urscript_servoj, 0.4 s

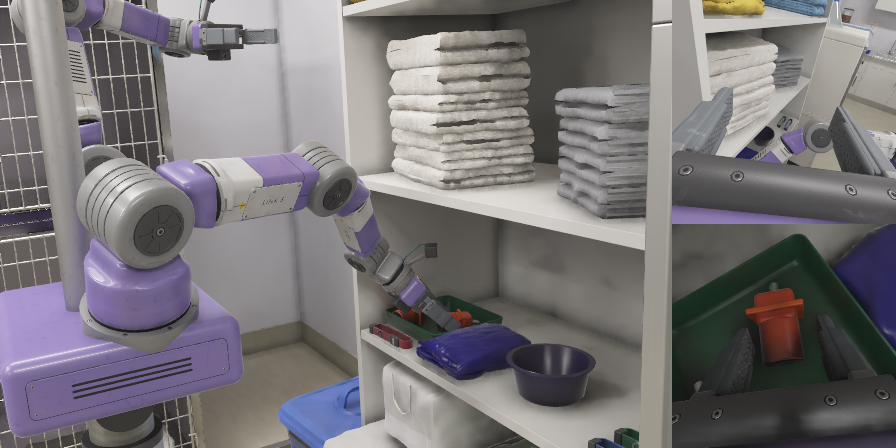R joints -17 91 11 56 77 -50 114, 655 43 765, 66 -26 -71, -37 -93 0, 62. L joints 8 -10 -22 104 64 90 74, 359 236 1345, 42 -90 -7, -91 -42 -1, 94. Torso joints 227. Camera -126 -1050 1251, 43 88 -20, 89 -45 -6
servoj([-0.2915, 1.5865, 0.1880, 0.9788, 1.3431, -0.8748, 1.9860]) # right
rq_move(87) # right
servoj([0.1422, -0.1693, -0.3879, 1.8216, 1.1190, 1.5792, 1.2980]) # left
rq_move(0) # left
set_torso([0.227])

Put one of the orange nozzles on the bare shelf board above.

servoj([-0.2913, 1.5888, 0.1873, 0.9770, 1.3413, -0.8736, 1.9871]) # right
rq_move(195) # right
